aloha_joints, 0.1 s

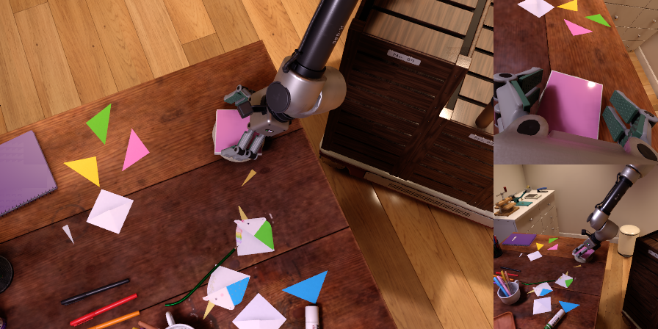R joints -76 49 92 107 -35 116, 527 533 802, 62 24 -74, 37 -93 0, 109. Camera 272 951 1934, 16 -30 -94, -92 -40 -3
[-1.333, 0.860, 1.603, 1.868, -0.609, 2.028, 0.97]

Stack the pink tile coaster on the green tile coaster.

[-1.331, 0.860, 1.602, 1.871, -0.607, 2.024, 1.00]
